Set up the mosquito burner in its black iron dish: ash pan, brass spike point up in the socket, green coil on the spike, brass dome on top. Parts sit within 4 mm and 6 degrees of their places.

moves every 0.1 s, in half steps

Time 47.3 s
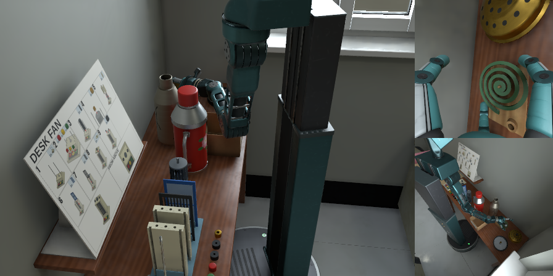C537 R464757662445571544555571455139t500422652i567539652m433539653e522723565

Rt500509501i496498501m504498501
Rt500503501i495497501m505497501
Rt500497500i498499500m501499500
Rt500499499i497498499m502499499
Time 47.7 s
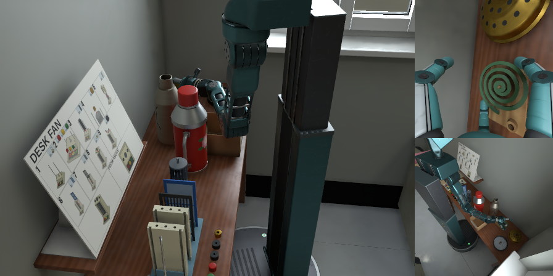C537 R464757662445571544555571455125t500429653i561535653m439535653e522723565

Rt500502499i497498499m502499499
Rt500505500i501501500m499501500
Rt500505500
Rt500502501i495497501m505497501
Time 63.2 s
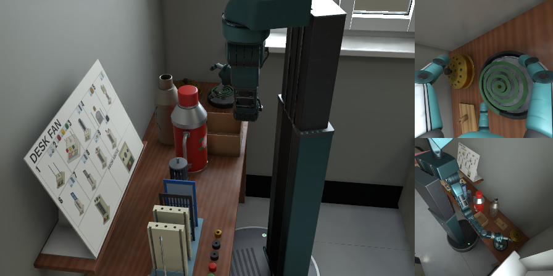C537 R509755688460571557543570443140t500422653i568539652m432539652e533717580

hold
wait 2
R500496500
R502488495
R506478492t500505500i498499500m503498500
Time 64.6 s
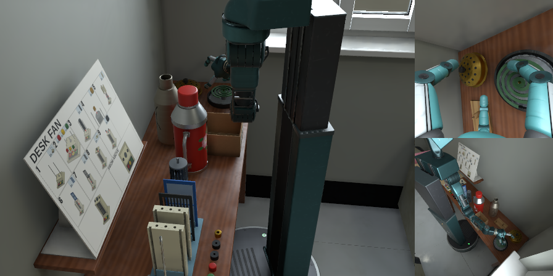C537 R500746689460571558543570443097t500440653i549528653m454527652e529718580

R423496523t500508500i490494500m510494500
R423504523t500508500i490494500m510494500
R429506521501500502500t500508500i490494500m510494500
R438506517499500503500t500510500i489494500m510494500
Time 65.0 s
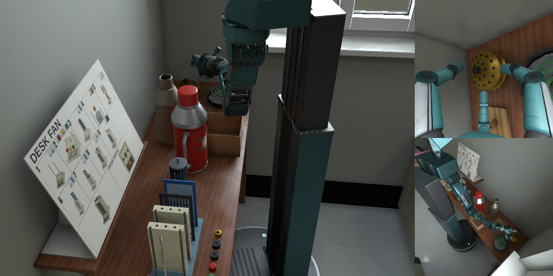C537 R483746694460571558543570443072t500450653i537521653m466520653e522715585

R453504512t500512500i489494500m509495500
R467502507t500512500i495497500m504497500
R484502503t500512500i495497500m503498500
R496500501t500501499i497498499m502499499
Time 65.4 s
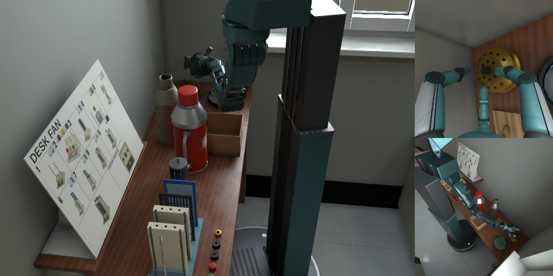C537 R476747696459571557542570443049t500464653i528516653m473515653e519712588

Rt500506498i488493496m511494496
Rt500504500i499499500m501499500
Rt500504501
Rt500503501
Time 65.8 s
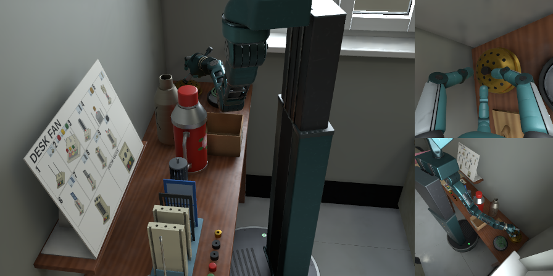C537 R476747696459571557542570443039t500469652i523513652m477513652e519712588

R498502501t500501500
R492508507t500502500
R486516514501500502500t500501500
R481524519
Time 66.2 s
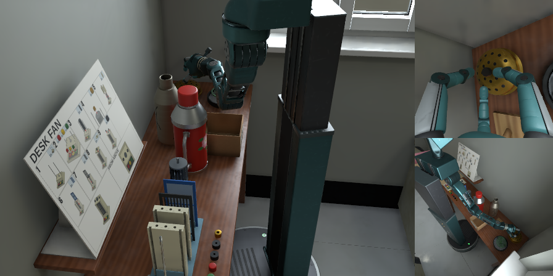C537 R474749697459571557542571443041t500471653i525514653m476514652e518711590

R480528522
R483524519
R488520515501500502500
R491516512
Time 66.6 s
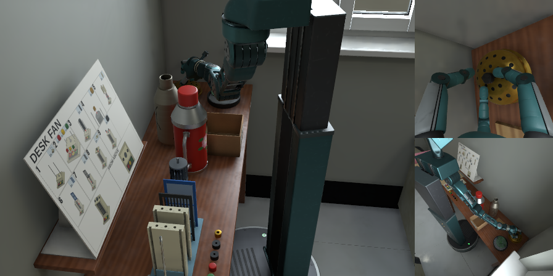C537 R470754701458570557541571443041t500471652i525514653m476514652e515705597

R494512508500500500500
R498504505
hold
hold
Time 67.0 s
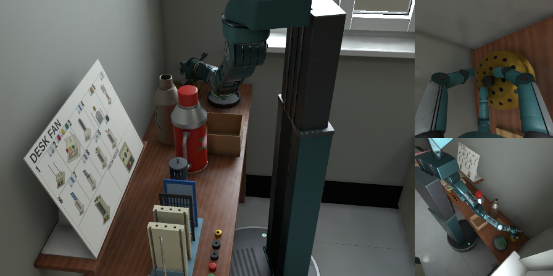C537 R469756703458570557541571443041t500471652i525514653m476514652e515702600

Rt500504500i496498500m503498500
Rt500510500i491495500m508495500
Rt500504499i495497498m504498499
Rt500501500i499499500m501500500
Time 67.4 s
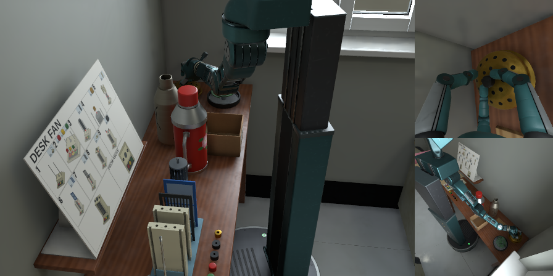C537 R470756703458570557541571443028t500478652i519511652m480511652e515702600

Rt500504500i499500500m501500500
R500500500t500508498i491495497m509495497
Rt500515493i480489490m519489490
Rt500518490i474485484m526485484
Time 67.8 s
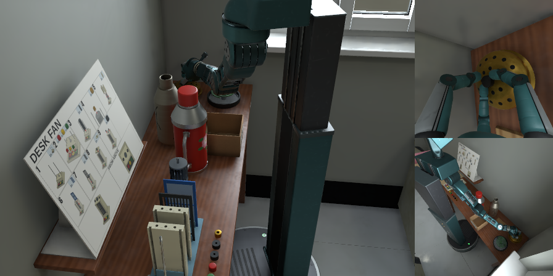C537 R470756703458570557541571443018t500489648i517510652m482510652e515702600

Rt500512493i476486485m524486485
Rt500504498i478487486m522487487
Rt500497502i481489488m519489489
Ri481489489
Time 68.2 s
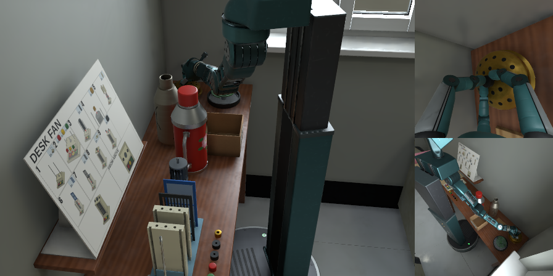C537 R470756703458570557541571443014t500494645i517510652m483510651e515702600

Ri482490489m518490490
hold
Ri482490490
R499496498m517490490
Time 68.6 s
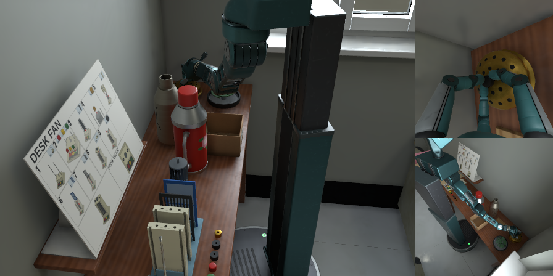C537 R470756703458570557541571443015t500493646i517510652m483510651e515702600

R499486498
R503472501
R515462507500498500500
R530456508500496500500
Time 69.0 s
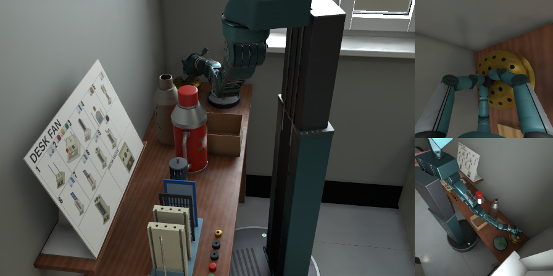C537 R472750704458571557542571443015t500493646i517510652m482510651e516704599

R546448505500492500500
R556442495500492500500
R557440482500494500500
R559448469
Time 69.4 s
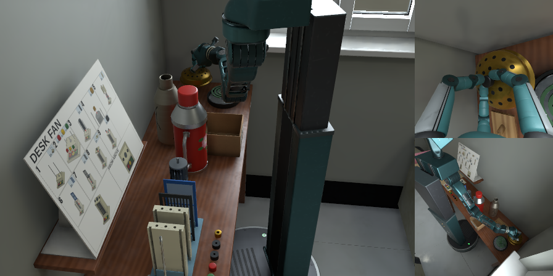C537 R483737702455570555545571446015t500493646i517510652m482510651e522707595

R566466460498502501500
R573484455498506501500
R579496453500506500500
R580504455500504500500
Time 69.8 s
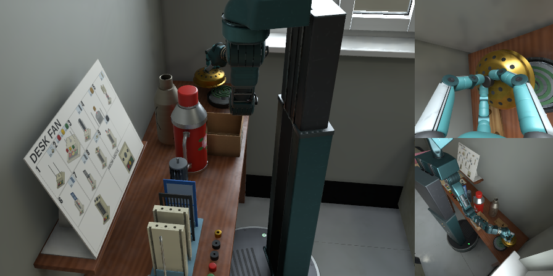C537 R500734692457571556543571444015t500493646i517510652m482510651e529715585

R573510460501504502500
R563512467
R547512477500502500500
R531508485
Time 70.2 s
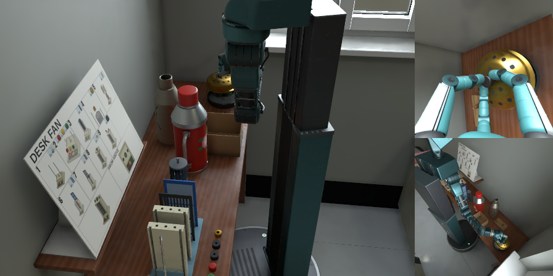C537 R512737685458570557541571443015t500493646i517510652m482510651e534718578

R514502493
hold
R500498500
hold
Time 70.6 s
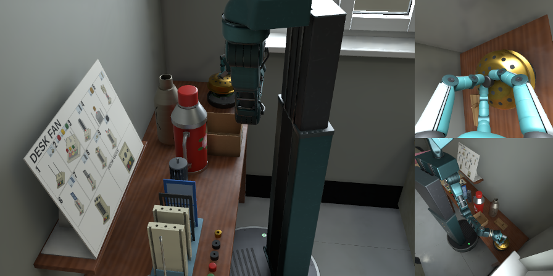C537 R513737685458570557541571443015t500493646i517510652m482510651e534719577

R499504498
R499514498499500498500
R497524499499502496500
R498526501
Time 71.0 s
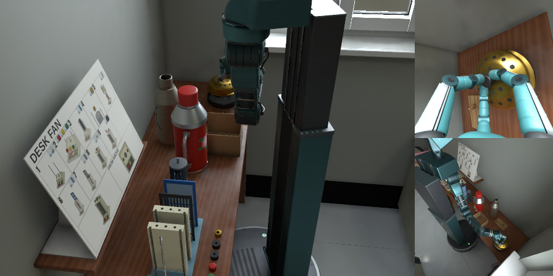C537 R513741685459571557542570442015t500493646i517510652m482510651e534719577

R500526500499500498500
R502524499
R502524499
R502524499
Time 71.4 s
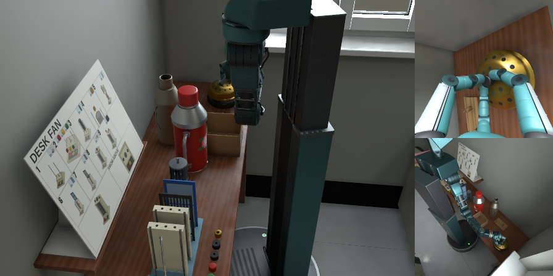C537 R513747685460572557542570442015t500493646i517510652m482510651e534719577

R500522500
R500520500
R499516498
hold
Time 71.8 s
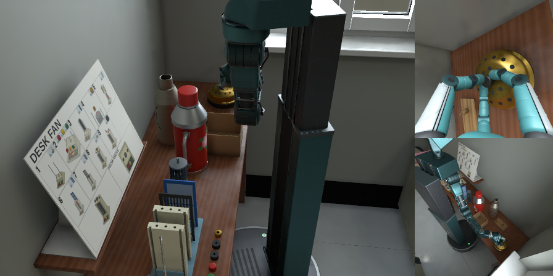C537 R513751685460572557542570442015t500493646i517510652m483510651e534719577

hold
R500502500i484491491m516491492
Ri493496497m507496497
Ri500500501m500500501
Rt500499500i501500500m499501500
Rt500498500i501501499
Rt500497500i501501499m498501499
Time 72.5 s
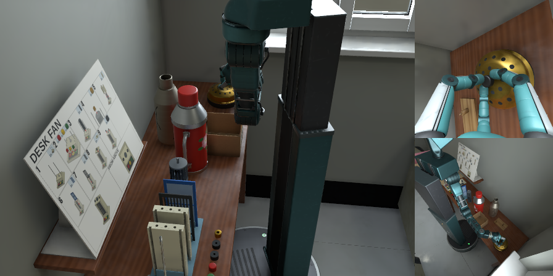C537 R513751685460572557542570442018t500492646i519511652m481511652e534719577

Rt500495501i503502500m497502500
Rt500486504i506504500m493504500
Rt500485505m495503501
Rt500488504i503502500m497501500
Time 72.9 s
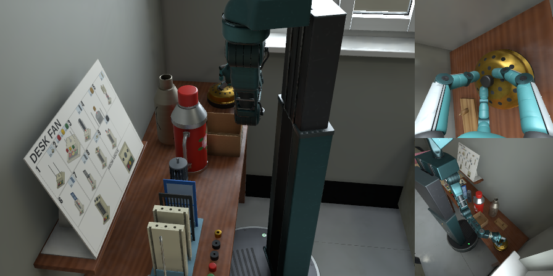C537 R513751685460572557542570442034t500479650i524514652m476514652e534719577

R500498500t500493503m499501501
R501490497
R506478492t500498501
R509466488497500499500
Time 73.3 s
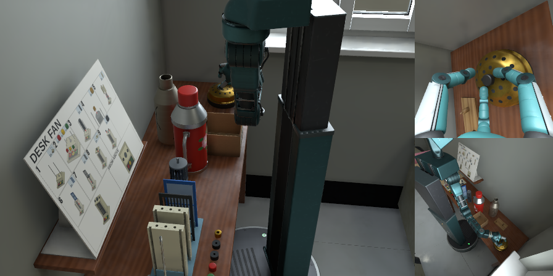C537 R514749684460572557542570442040t500472652i525514652m475514653e534719576

R509460488497500497500t500499500
R507452489494500494500
R506442492489500493500
R503434497489500493500
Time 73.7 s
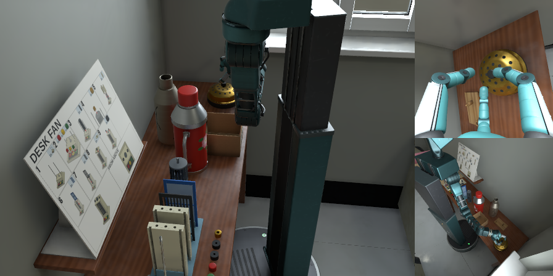C537 R515738681463576553545565439041t500472652i525514652m475514653e534719577

R502434499489500493500
R500446500492500494500
R500460500495500498500
R499478498497500499500
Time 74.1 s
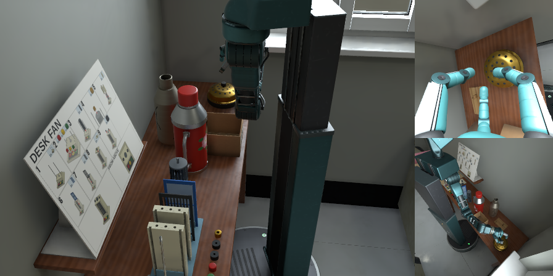C537 R516727681466581548547559435041t500472652i525514652m475514653e534716582

R500490500
hold
hold
hold
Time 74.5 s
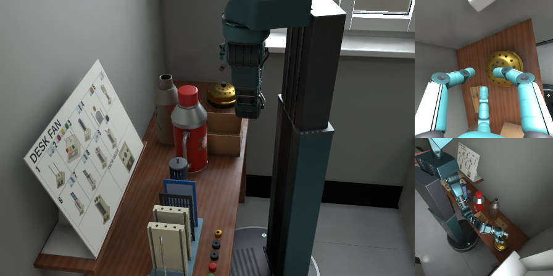C537 R516725681466581548547559435041t500472652i525514652m475514653e535716583

hold
hold
hold
hold
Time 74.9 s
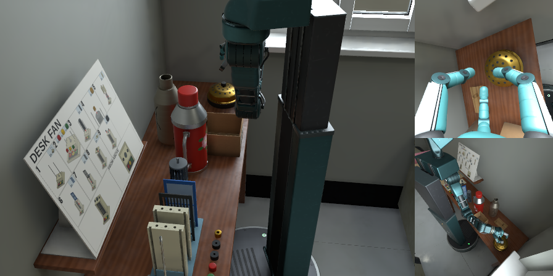C537 R516725681466581548547559435041t500472652i525514652m475514653e535716582

hold
hold
hold
hold
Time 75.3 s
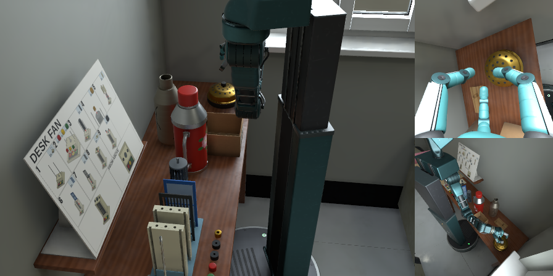C537 R516725681466581548547559435041t500472652i525514652m475514653e535716582

done
